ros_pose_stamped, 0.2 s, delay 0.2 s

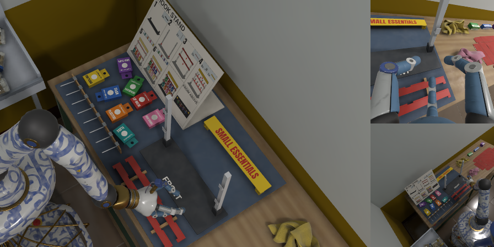R 492 -341 152, 76 -37 -54, -55 -81 -20, 56, tips 0 -36 147, 31 18 147, -31 18 147. Base. Camera 158 -778 1674, 30 38 -87, 84 -54 5
pose: {position: {x: 0.4922, y: -0.3411, z: 0.1516}, orientation: {x: 0.823, y: -0.302, z: 0.478, w: 0.051}}
gripper: {position: 0.0556}
thumb: {thumb_x: 0.0000, thumb_y: -0.0357, thumb_z: 0.1466}
index: {index_x: 0.0313, index_y: 0.0179, index_z: 0.1469}
middle: {middle_x: -0.0311, middle_y: 0.0177, middle_z: 0.1466}
base: {forward: 0.0000, left: 0.0000, turn_left: 0.000}

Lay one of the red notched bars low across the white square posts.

pose: {position: {x: 0.4553, y: -0.2958, z: 0.1209}, orientation: {x: 0.808, y: -0.510, z: 0.291, w: 0.048}}
gripper: {position: 0.0552}
thumb: {thumb_x: 0.0000, thumb_y: -0.0353, thumb_z: 0.1467}
index: {index_x: 0.0308, index_y: 0.0179, index_z: 0.1464}
middle: {middle_x: -0.0305, middle_y: 0.0176, middle_z: 0.1465}
base: {forward: 0.0000, left: -0.0001, turn_left: 0.000}
